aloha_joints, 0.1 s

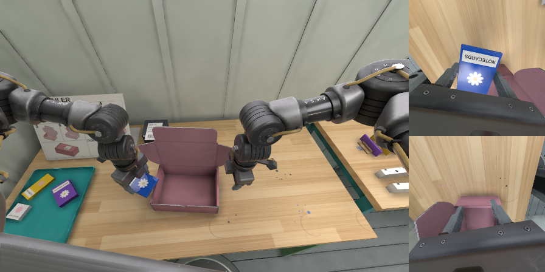R joints 93 10 -108 118 -69 -11 90, 417 -52 163, 8 10 -99, -96 -27 -10, 60. L joints 90 45 -115 130 -70 -16 65, 375 292 125, 0 0 -100, 96 -28 0, 78. Torso joints 822. Base. Head 8 49. Camera 127 11 714, 64 9 -76, 14 -99 0
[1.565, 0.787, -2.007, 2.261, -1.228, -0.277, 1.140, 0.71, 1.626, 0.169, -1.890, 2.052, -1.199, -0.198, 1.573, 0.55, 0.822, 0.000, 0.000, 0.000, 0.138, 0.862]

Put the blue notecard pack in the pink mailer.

[1.554, 0.581, -1.981, 2.200, -1.230, -0.252, 1.487, 0.60, 1.629, 0.169, -1.888, 2.054, -1.200, -0.195, 1.574, 0.55, 0.820, 0.000, 0.000, 0.000, 0.138, 0.862]
